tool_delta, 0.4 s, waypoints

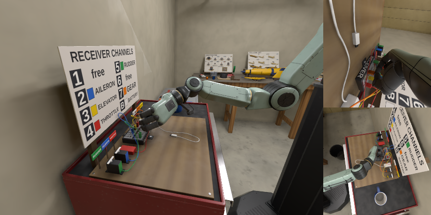R -86 293 531, -85 49 19, -22 0 -98, 0, tips 23 49 129, 27 62 131, 8 52 79, -13 49 71. Camera 345, -1 38 92, 100 2 0

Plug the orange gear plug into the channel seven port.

R509500503500501500500t500507497i500492495m500502497r500502497
